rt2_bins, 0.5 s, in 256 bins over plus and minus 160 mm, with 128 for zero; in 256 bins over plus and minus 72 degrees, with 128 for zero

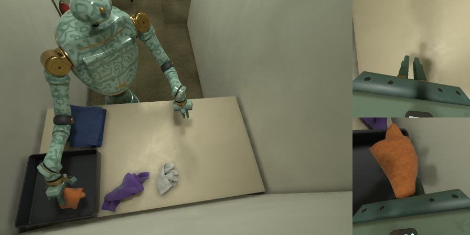R 509 -605 180, 56 -37 -74, 62 -41 67, 14. L 561 182 179, 43 4 -90, -67 -65 -35, 13. Base. Camera 807 -260 1186, -25 35 -90, 67 74 10

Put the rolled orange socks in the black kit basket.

0 131 115 121 129 131 126 233 128 128 128 128 128 128 225 128 128 128
